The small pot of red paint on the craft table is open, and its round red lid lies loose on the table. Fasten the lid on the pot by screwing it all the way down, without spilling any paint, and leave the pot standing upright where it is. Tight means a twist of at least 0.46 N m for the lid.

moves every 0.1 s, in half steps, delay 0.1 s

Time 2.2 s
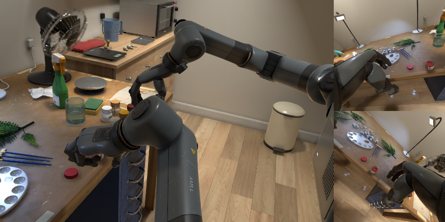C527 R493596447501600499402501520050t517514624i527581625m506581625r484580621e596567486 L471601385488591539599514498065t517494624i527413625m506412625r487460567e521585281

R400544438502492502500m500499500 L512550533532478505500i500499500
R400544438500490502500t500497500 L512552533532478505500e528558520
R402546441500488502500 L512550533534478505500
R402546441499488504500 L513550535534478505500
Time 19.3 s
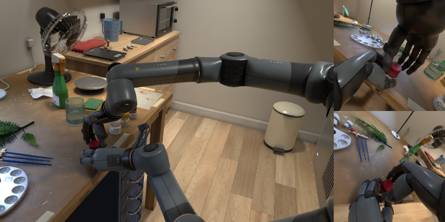C527 R458627440501600501423500564042t517517623i526576625m506576625r485576621e558564460 L458637439455550574587507548035t517476623i526425625m506425624r486457556e535610334

R500498502498446502500
R498498502
hold
R498502500500500500500
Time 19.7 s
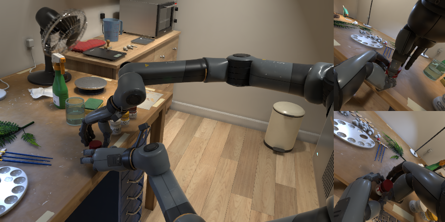C527 R458627441500600500404500528041t517518624i526575625m506576625r485576621e564566466 L458637439455550574587507548035t517476623i526425625m506425624r486457556e535610334

hold
Rt500502500i500496500m500498500r500497500
Rt500508500i499491500m500492500r501492500
R498500498t500512500i499488500m500488500r501488500
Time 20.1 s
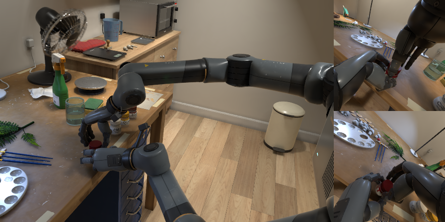C527 R457627441500600500404500528040t517518624i526575625m506575625r485576621e564566466 L458637439455550574587507548035t517476623i526425625m506425624r486457556e535610334

R498500498500504500500t500505500i500498499m500496500r501494499
R500500498500510500500t501510498i499493498m500501499r500497499
R500500498500538500500t502521494i499488496m500498498
R500500498500570500500t503522493i499486496m500496497 Lt502469490
